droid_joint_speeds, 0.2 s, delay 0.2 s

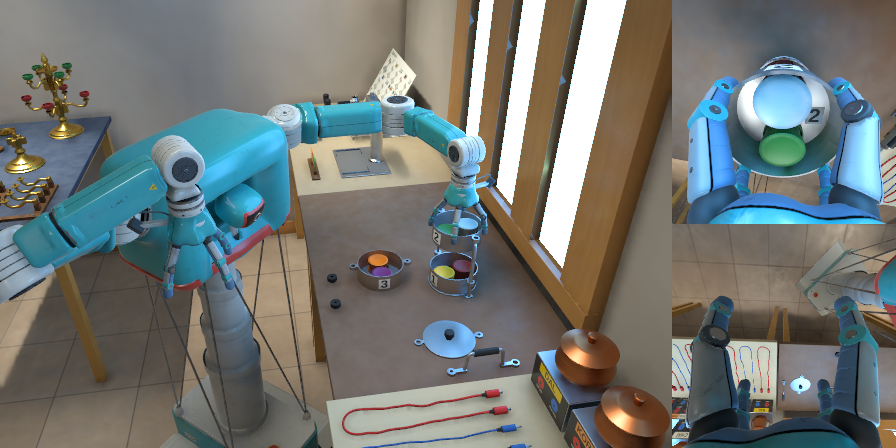R joints 92 86 -49 123 124 -107 -23, 315 -300 1162, 0 0 -100, 0 100 0, 126, tips 0 -73 123, 72 0 123, 0 72 123, -72 0 123. L joints 74 64 -64 81 -89 91 47, 533 365 963, 0 0 -100, 97 26 0, 121, tips 0 66 124, 67 0 124, 0 -69 124, -67 0 124. Torso joints 435. Base. Camera 978 -812 1761, -49 69 -54, 83 56 -3

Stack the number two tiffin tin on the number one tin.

[0.00, 0.00, 0.00, 0.00, 0.00, 0.00, 0.00, 0.00, 0.000, 0.000, 0.000, 0.000, 0.000, 0.000, 0.000, 0.000, 0.000, 0.000, 0.000, 0.000, -0.01, 0.00, 0.00, 0.01, -0.01, -0.01, 0.00, 0.16, 0.000, 0.000, 0.000, 0.000, 0.000, 0.000, 0.000, 0.000, 0.000, 0.000, 0.000, 0.000, 0.000, 0.000, 0.000, 0.00]
